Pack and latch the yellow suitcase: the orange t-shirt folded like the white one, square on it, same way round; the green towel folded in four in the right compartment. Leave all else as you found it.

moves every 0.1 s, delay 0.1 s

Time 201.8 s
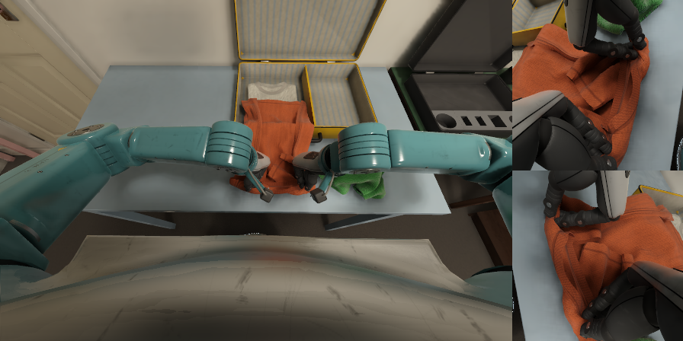C566 R535614291518594471451534580000t515537626i523552626m504552626e612565280 L498614292481594473446466423001t515469624i521453624m504454625e423576297 E501566

R501501499
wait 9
Rt501515495 L500500499
R500500500t501508497i498497499m500501499 L500499499t501493499i500499500m500496500
Rt500497499i499508500m500510500 L500499499t501500500i501487502m500486501
R500500500t500490499i499515500m500512500 L500499499t500504501i500482501m500482501
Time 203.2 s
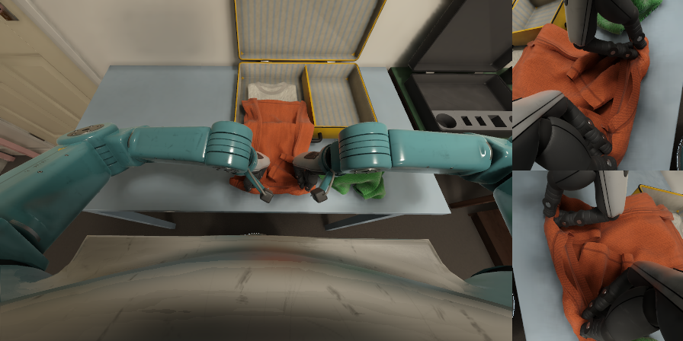C566 R535614291518594471451534580000t515537626i522552626m504552626e612565280 L498614292481594472446466423001t515469624i521453624m504453625e423576297 E501566

R500499500t500489499i499516500m500514500 L500499499t500506501i500481500m500487500
Ri499514499m500511500 L500499499t499505500i500484498m500491499
Ri500511499m500509500 L500499499t500502500i500489499m500495500
R500500500t500499500i500509499 L500499499i500497500
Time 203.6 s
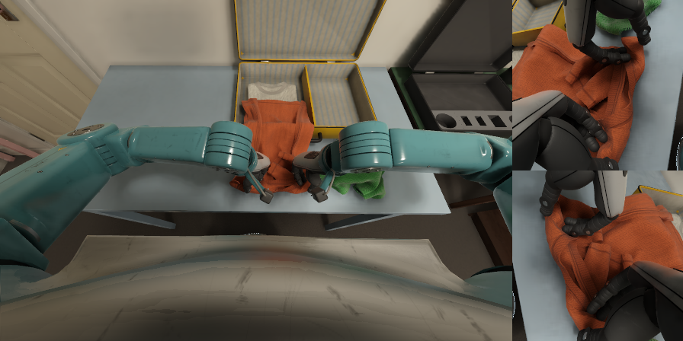C566 R535613291518594471451534580023t515527624i521565625m504566625e612565280 L498613291481594473446466423024t515473625i521433625m504436625e423576297 E501566

Li500502501
R500500501 Li500504501
Ri500503501m500501500
Ri500502501
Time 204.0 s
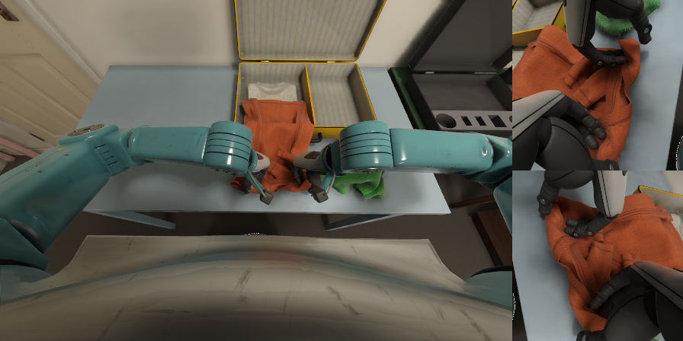C566 R535613291518594471451534580030t515526624i521571624m504571625e612565280 L498613291481594473446466423027t515474625i521431625m504433626e423576297 E501566

Ri501501502m500499501
R500500500i501500502 L500499501499500501500
R500498501498500499500m500498501 L500497503497500502500
R500493501496500497500i500500501 L500492504496500503500e504489508
R501486502494500496500 L500485502494500503500e505480514
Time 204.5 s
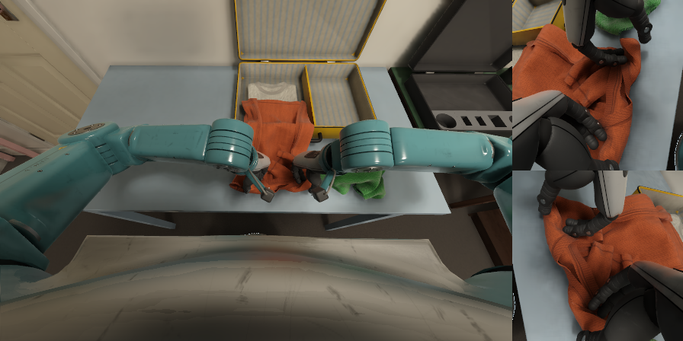C566 R535613291518594470451535580029t515526624i521570626m504569626e612564281 L498613291479593471447464423026t515474625i521433625m504433626e424576297 E501566

R503480505494499497500i500499500m500499500 L497480504495501503500e501473515
R507478508497497498500i500498499 L493479507498503501500e493471513
R511479511499495499500i500498499 L488480511501504500500e485473508
R515483514500495500500 L484484515502504499500e480481502
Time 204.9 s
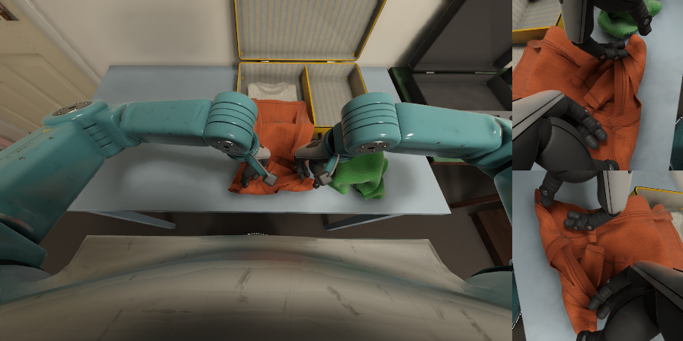C566 R537605293523591464452542577027t515526624i521569626m504568626e610560285 L496605293475591466447458426026t515474625i521433625m504433626e424566303 E501566

R517485517501496501500 L483486518502504498500
R517487517501497501500 L482489519502504498500
R518489518502496501500 L482490519502504498500
R519490518502495501500 L481492519503505498500
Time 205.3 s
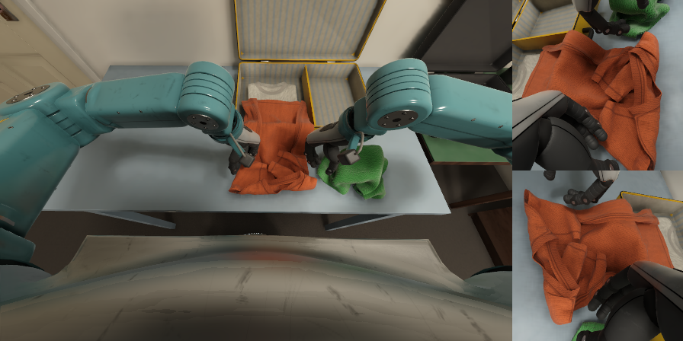C566 R543599299524591466447541574027t515526624i521568625m504568626e616554282 L490599300476592470442461429026t515474625i521433625m504433626e415559302 E501566

R520490518503495502500 L480493519504505497500
R521491517504495503500 L479494519504506496500
R521493517504495504500 L479494519505506495500e474502484
R521494517504495504500 L480495519505506495500e475501484
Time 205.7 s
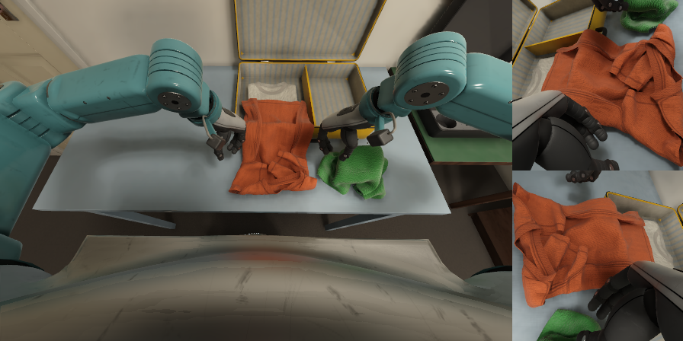C566 R552595307524593472440537571027t515526624i521568625m504568626e622550275 L482596308478595476435468431026t515474625i521433625m504433626e404556298 E501566

R520495517504495503500 L481497518504505496500
R519496515503496502500 L482498516504505497500
R515497512502497502500 L485499512503504497500
R512498509502498502500 L489499509502503498500
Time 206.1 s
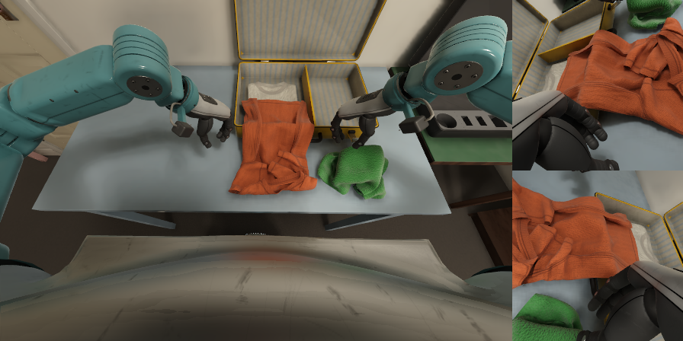C566 R560592313521595478434530569027t515526624i521568625m504568626e626548269 L474595316482597484428476435026t515474625i521433625m504433626e395556292 E501566

R507500505502498501500 L494500506501501499500
hold
R500500500500500500500
R500500500 L500500500
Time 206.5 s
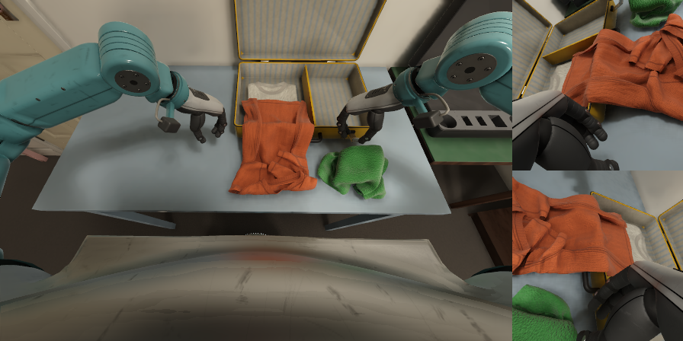C566 R563592316520596481432527568027t515526624i521568625m504568626e628547266 L471594319484598486426479437026t515474625i521433625m504433626e392556290 E501566

hold
R500500500 L500499500
R499495499e499497499 L500495500e501500497
R499486499e497495498 L500486500501500500500e503497494
R500478499501500500500e496491497 L500478499e505491492
R501474499e495489497 L500474499e505487493
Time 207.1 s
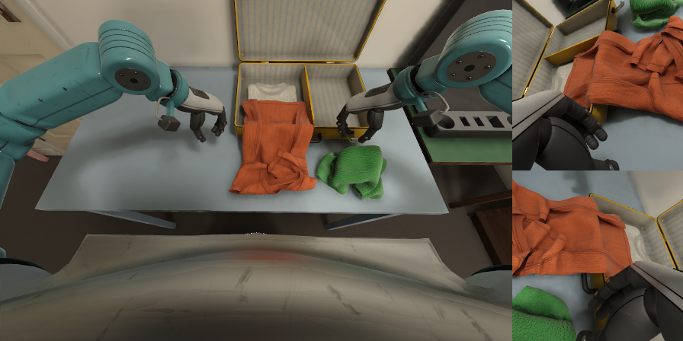C566 R563592317519596481432527568027t515526624i521568625m504568626e627548267 L471594320484598487426479436026t515474625i521433625m504433626e393557290 E501566

R500472500e495487498 L500473500e506485494
R500476501e494487499 L500476500e505484494
R500478501e494487498 L500478500e505484494
R500480500e494487498 L500480500e505485493
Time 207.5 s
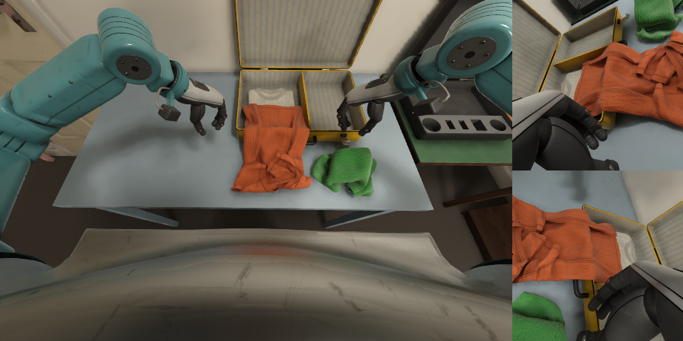C566 R563590322520596481432527568027t515526624i521568625m504568626e625552270 L471593324484598487426480436026t515474625i521433625m504433626e395560291 E501566

R500485500e494488497 L500485501e505487492
R500493501499500500500e495496498 L500493501e504495494
R500499501e497502500 Le503501497
L500501500499500500500
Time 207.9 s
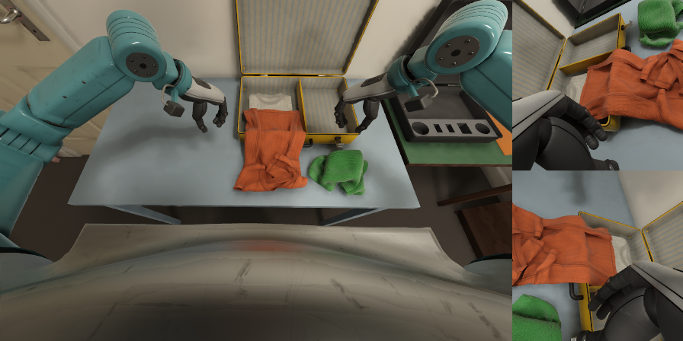C566 R563592325519596481432527568027t515526624i521568625m504568626e623557272 L471595328484598487426480436026t515474625i521433625m504433626e397565292 E501566

hold
hold
hold
R497502498501499500500t500504500i500496500m500495500 L504502498501501499500t500495500i500505500m500505500
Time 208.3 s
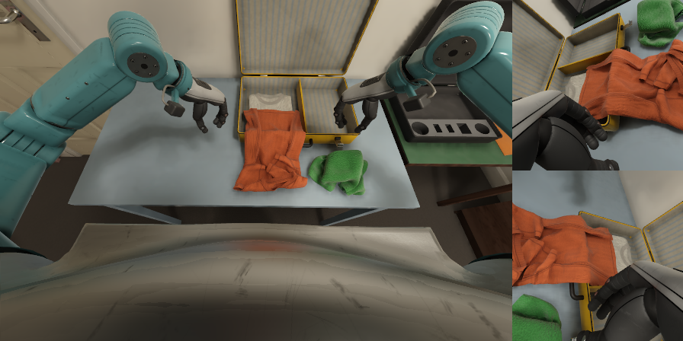C566 R563593325520596481432527568027t515526624i521568625m504568626e623558272 L471595327484598486426479437026t515474625i521433625m504433626e397565292 E501566

R493505497501499501500t500505500m500494500 L508505496501502499500t500494500m500506500
R489508495501498502500i500496500m500494499 L512508493501503499500t500494500i500505500m500506500
R485511494502498503500t500504500i500496500m500494499 L516511490501504498500t500495500i500505500m500506500
R481514493503497503500t500504500i500496500m500495500 L520514488501505498500t500495500i500505500m500506500
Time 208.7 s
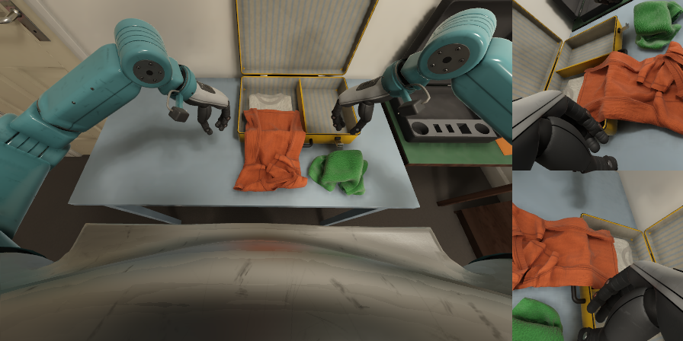C566 R561595324519597482430526567018t515530624i521564625m504562625e622559272 L474597326485598488424481438016t515469625i521437625m504438626e398567292 E501566

R479516492503496503500t500504500i500495500m500496500 L522516486502506498500t500495500i500506500m500506500
R478517491503496504500t500504500i500495500m500495500 L524517486502506497500t500495500i500506500m500506500
R478517491503496504500t500504500i500495500m500495500 L524517486502506497500t500494500i500506500m500506500
R479518491504495505500t500504500i500495500m500495500 L523517486502507496500t500494500i500506500
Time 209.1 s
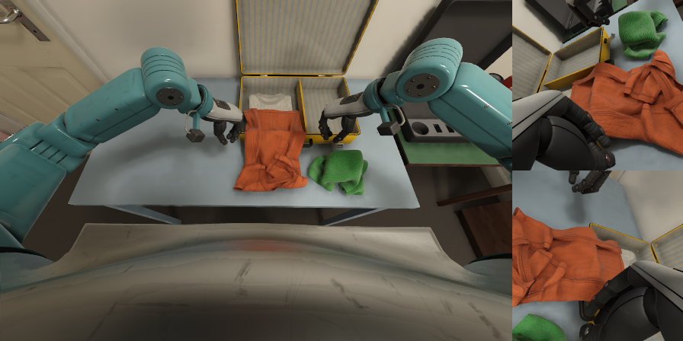C566 R552601321515598487426520564008t515535624i521558625m504556625e621563271 L483603320487599491419484444003t516463625i521444626m504446626e402572291 E501566

R480519491504495505500t500505500i500495500m500496500 L521519486502508496500t500496499i500503499m500503499
R481520491504494505500t500505500i500495500 L520521486502509496500t500493498i500506498m501502499
R482520491505494505500t500505500 L518522486503509496500t500495498i500504498
R484521491503496504500t500504499i499497499m500498500 L516524486502506497500i500504499
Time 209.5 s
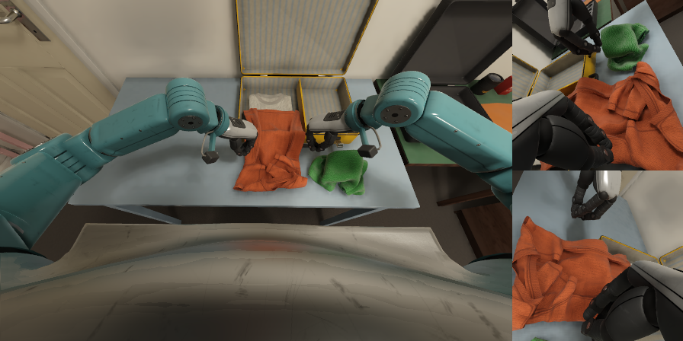C566 R544609317509599493420511559000t515540625i521553626m504551625e619569269 L492611315492600495412490453000t515459625i521448626m504450625e406578290 E501566

R486522492t501508497i499494498m500497499 L514526487
R488523493t500506498m500498499 L511527488
R490524494t500503499i500496499m500500499 L509528489
R494524494 L506526491t500496499
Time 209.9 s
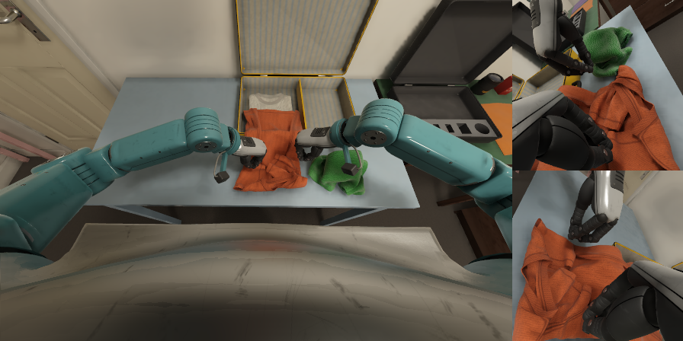C566 R537618314506600496418507557000t515542624i521551626m504549625e617574267 L498622309494600497410493458000t515458624i522448626m505450625e409584286 E501566

R497522495 L502524494
R499518497m500499500 L500518497
R500513498 L500512499t500496499
R500507500 L500506500
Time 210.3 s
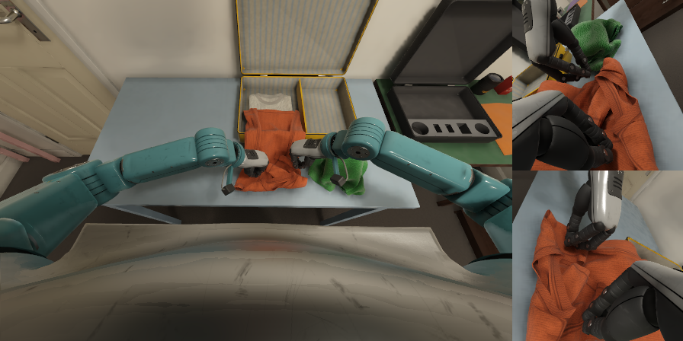C566 R535627312506600496418507557000t515541624i521551626m504550625e615578265 L500632307494600497410493458000t515458625i522449626m505450625e410588282 E501566

L500502500t500494498i499505498m500503499
R500500500 Lt501490496i499507497m500504498
Lt501489496i499508497m500504498
hold
hold
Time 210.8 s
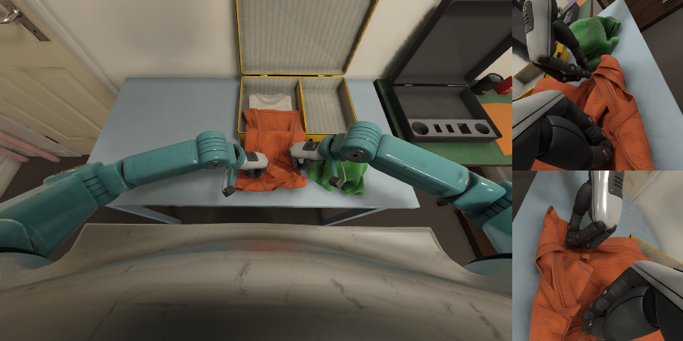C566 R536629312506600496418507557000t515541624i521551626m504550625e615579264 L500633306494600497410493458000t515458624i521449626m505452625e410589281 E501566

R500500498 L500500498
R500501495t500503499i500498499 L500500496
R500501492 L499500494
R499501490 L499501493
R499502489i499497499 L499501492
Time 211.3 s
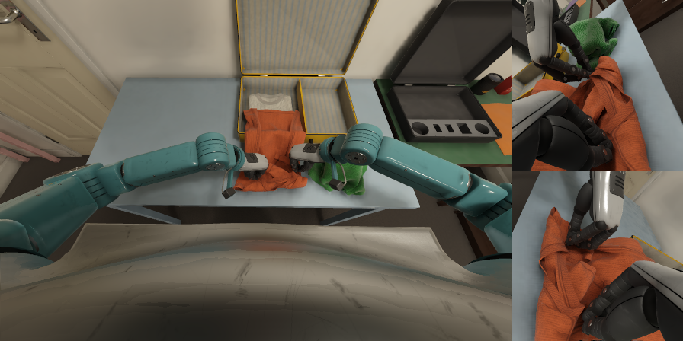C566 R536629310506600496418507557000t515541624i522551626m504550625e616579263 L500633305494600497410494458000t515458624i521449626m505452625e410589281 E501566

R500502488t501507498i499494498m500497499 L499501491
R500502487t501511496i499492497m500496498 L499501490
R499502487i499492497 L499501490
R499503486 L500500490
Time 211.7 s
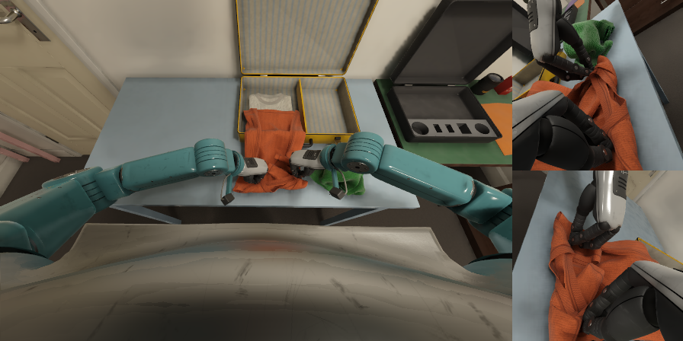C566 R535630305506600496418507557000t515542624i521551626m504549625e617579261 L499634301494600497410493458000t515458624i521449626m505452625e409590279 E501566

R500502487m501497499 L500501491
R500502489 L500501491
R499502491 L499500493
R500502493 L499500495
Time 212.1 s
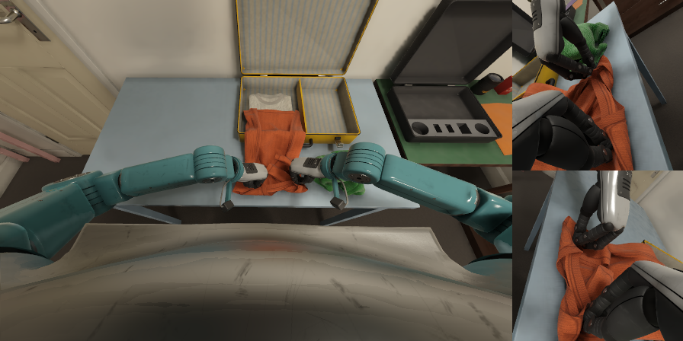C566 R535631300506600496418507557000t514543624i521551626m504548625e618579258 L499634298494600497410493458000t515458624i521449626m505452625e408591277 E501566

R500501495 L500500497
hold
hold
R500500500 L500500500
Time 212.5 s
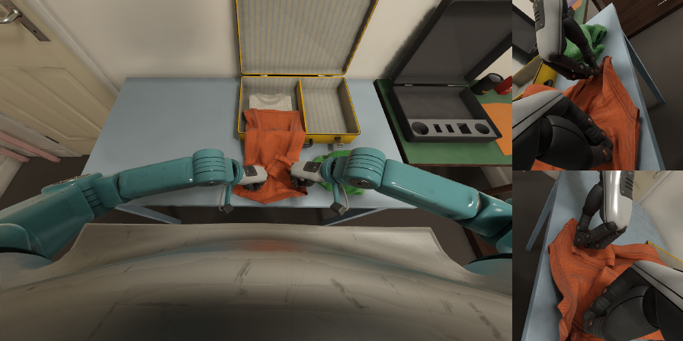C566 R535631298506600496418507557000t514543624i521551626m505548625e618580257 L499634296494600497410493458000t515458624i521449626m505452625e408591277 E501566

hold
hold
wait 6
R500494500 L500495500i499507497
R500488501t501503498i500498498m500502499 L500490500500501500500t501496498i499502499m500498500
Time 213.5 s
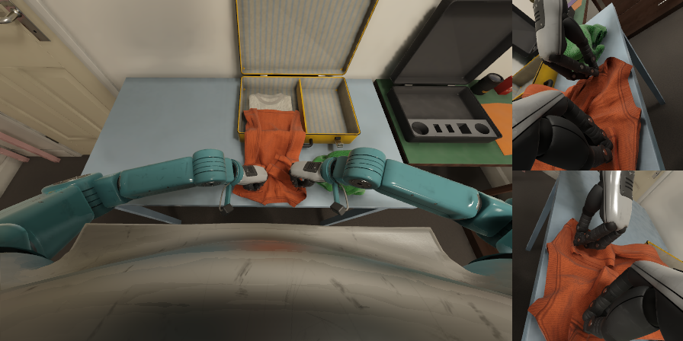C566 R535631298506600496418507557000t514543624i521551626m505548625e618580257 L499634296494600497410493458000t515458624i521449626m505452625e408591277 E501566

R500480503t501492500i500508500m500507499 L500485501500502500500t500507500i500492500m500491501
R500475507t501485501i500511500m499521503 L500483501500503500500t500515501i501486501m499479503
R502473517501501501500t500485501i500513501m500516501 L500484501501505499500t500515500i500486500m500485500
R503476526502501502500i500510500m500510500 L500487502501506498500t500510500i500490500m500491499e495490509
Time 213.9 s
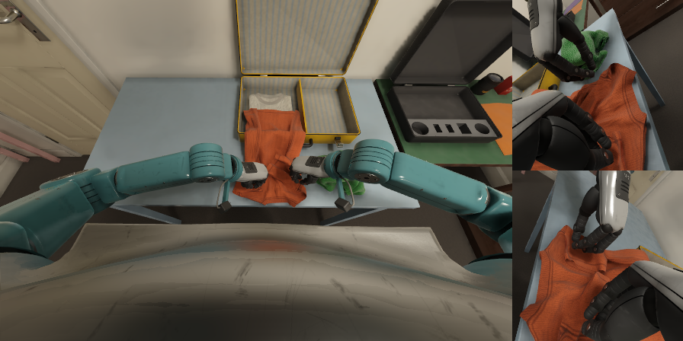C566 R535624299506600496418507557006t515536624i521557625m504557625e619578259 L499628296494600498409493460006t515464624i521443626m504442626e408590279 E501566

R504481532502501502500i500506500 L500490503501506497500
R503485536501501502500 L500493503500505497500
R503487538501502502500 L500495503500504498500
R504490538501502502500 L499496503501504498500
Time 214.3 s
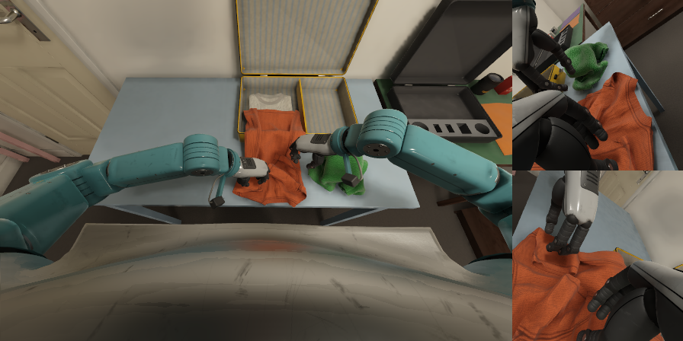C566 R536615312503600498419503558025t515526624i521567625m504567625e618574265 L499624297497600499405497468025t515473624i521433626m504433625e406586281 E501566

R504493538502501502500 L500497503501504498500
R504495539502501502500 L500497503501505498500
R504498540501501501500 L500498503500505499500
R504499540500502500500 L500499503500505500500
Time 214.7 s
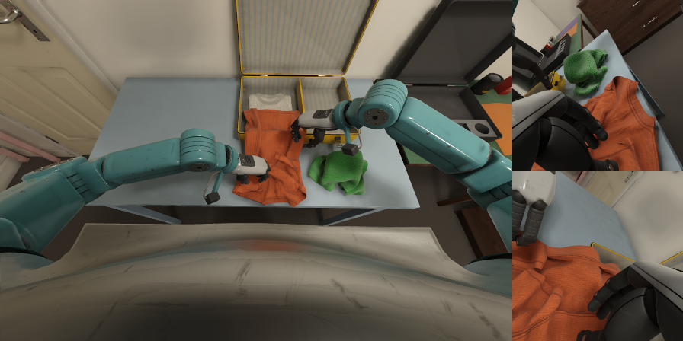C566 R538612328500600500420500560026t515526624i521567626m504567625e615574272 L499622298500600501404500474026t515474624i521433626m504433625e405585282 E501566

R504500539 L500500502500504500500
R504500539501502500500e486496519 L501499502500505500500
R504500539501502500500 L501499502500505500500
R504500539501502500500 L501499502500504500500
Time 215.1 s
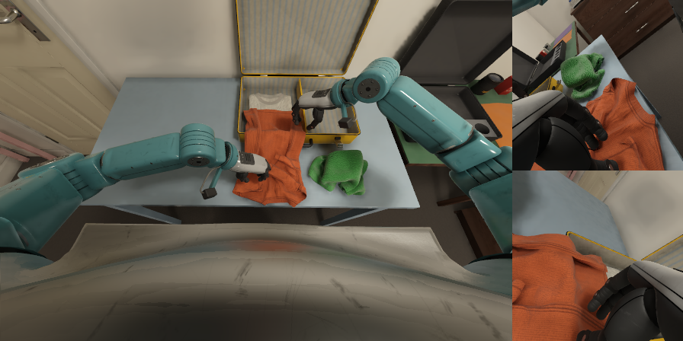C566 R540612344500600500421500562026t515526624i521567626m504567625e609573280 L499622299500600501402500480026t515474624i521433626m504433625e405583284 E501566

R503500536 L501500501500504500500
R503500531500502500500 L501500501500503500500
R503500523 L500500501499502500500
R502500516 L500500501500502500500
